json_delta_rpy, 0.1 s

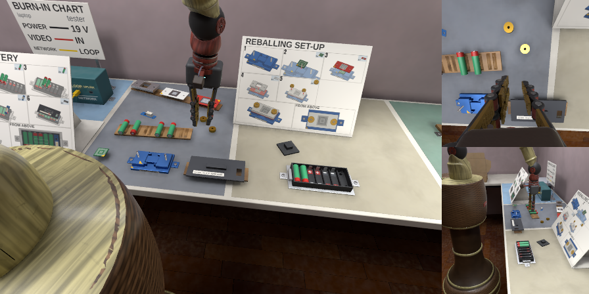R 560 -8 111, -2 7 -100, 32 -95 -7, 26. Base. Camera 19 -302 569, 67 28 -69, 41 -91 2

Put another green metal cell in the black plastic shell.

{"arm": {"position": {"x": -0.1, "y": 23.8, "z": 0.2}, "rotation": {"roll": -0.7, "pitch": 0.1, "yaw": 0.0}}}
